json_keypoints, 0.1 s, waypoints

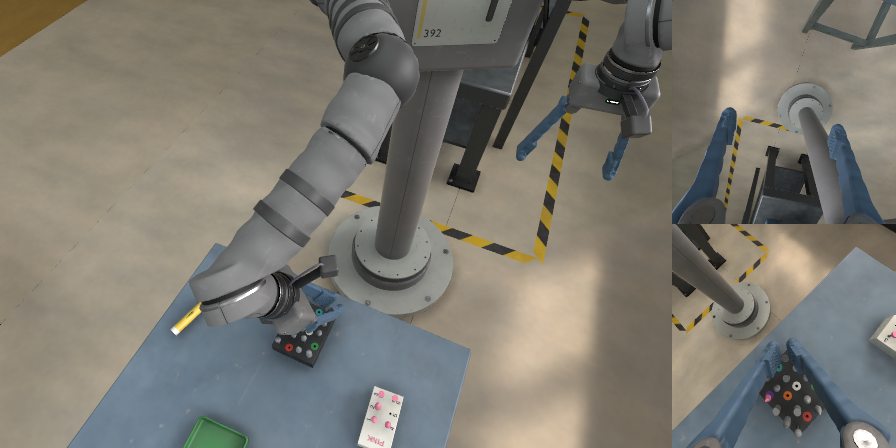R 581 -284 70, -23 49 -84, 91 41 -1, 9. L 416 121 230, 0 0 -100, -37 -93 0, 124. Camera 860 -294 734, -56 4 -83, 7 100 0
{"right": {"points": [609.3, -343.4, 170.1, 568.2, -290.1, 69.7, 594.6, -278.1, 69.5]}, "left": {"points": [415.9, 120.6, 349.9, 389.1, 53.6, 230.0, 442.5, 187.4, 229.8]}}

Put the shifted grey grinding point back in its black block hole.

{"right": {"points": [609.7, -343.2, 160.1, 566.8, -290.8, 59.7, 595.9, -277.3, 59.5]}, "left": {"points": [416.4, 119.8, 349.9, 389.6, 52.9, 229.9, 443.0, 186.6, 229.8]}}
